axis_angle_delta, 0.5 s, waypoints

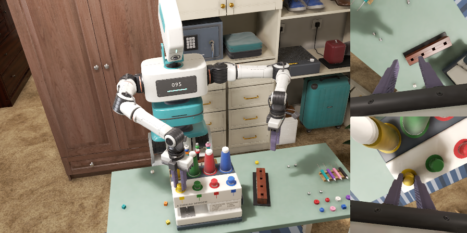R 578 -56 225, 0 0 -100, 61 79 0, 28. L 400 428 232, 0 0 -100, 82 -58 0, 50. Base. Camera 1663 -105 1270, -84 5 -54, 11 99 -9

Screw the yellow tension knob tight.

right position: -0.1 -0.1 0.0; rotation: 0.00 0.00 -1.00 59.6; gripper: 2.0
left position: 0.0 0.0 0.0; rotation: -0.22 -0.97 0.06 0.2
